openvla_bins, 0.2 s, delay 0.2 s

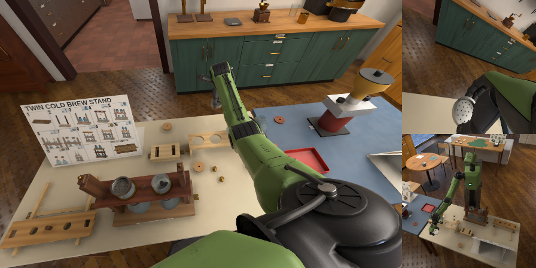R 81 -167 818, -5 74 67, 29 -63 72, 51, tips 15 10 124, 24 76 125, 6 76 125, -10 42 56. Base. Head -25 52. Camera 685, 0 -61 -79

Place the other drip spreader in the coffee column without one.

100 122 100 131 112 106 97 128 128 128 128 128 128 128 128 128 128 128 128 128 128 128 128 128
